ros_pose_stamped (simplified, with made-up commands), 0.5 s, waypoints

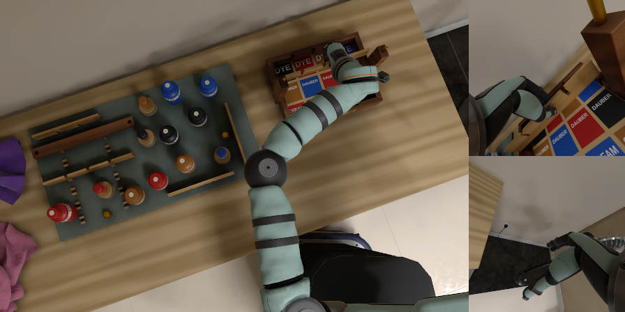R 418 -405 1052, 0 0 -100, 96 -30 0, 81, tips 13 -10 103, 18 89 104, 3 90 105. L 699 108 889, 4 1 -100, -95 -32 -5, 2, tips 12 -32 104, 18 -46 105, 4 -47 105. Base. Camera 315 356 1978, 12 0 -99, 1 -100 0
right_pose: {position: {x: 0.4184, y: -0.4054, z: 1.0520}, orientation: {x: -0.805, y: -0.593, z: 0.000, w: 0.002}}
right_gripper: {position: 0.0806}
right_thumb: {thumb_x: 0.0126, thumb_y: -0.0103, thumb_z: 0.1033}
right_index: {index_x: 0.0178, index_y: 0.0890, index_z: 0.1043}
right_middle: {middle_x: 0.0034, middle_y: 0.0896, middle_z: 0.1053}
left_pose: {position: {x: 0.6985, y: 0.1083, z: 0.8887}, orientation: {x: -0.813, y: 0.581, z: -0.014, w: 0.018}}
left_gripper: {position: 0.0016}
left_thumb: {thumb_x: 0.0120, thumb_y: -0.0321, thumb_z: 0.1040}
left_index: {index_x: 0.0177, index_y: -0.0462, index_z: 0.1053}
left_middle: {middle_x: 0.0039, middle_y: -0.0465, middle_z: 0.1053}
base: {forward: 0.0000, left: 0.0000, turn_left: 0.000}

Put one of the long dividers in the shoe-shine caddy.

right_pose: {position: {x: 0.4185, y: -0.4053, z: 1.0520}, orientation: {x: -0.805, y: -0.593, z: 0.000, w: 0.001}}
left_pose: {position: {x: 0.6986, y: 0.1090, z: 0.8780}, orientation: {x: -0.813, y: 0.582, z: -0.012, w: 0.020}}
left_gripper: {position: 0.0000}
left_thumb: {thumb_x: 0.0123, thumb_y: -0.0421, thumb_z: 0.1012}
left_index: {index_x: 0.0170, index_y: -0.0395, index_z: 0.1026}
left_middle: {middle_x: 0.0033, middle_y: -0.0428, middle_z: 0.1038}
base: {forward: 0.0002, left: 0.0000, turn_left: 0.000}
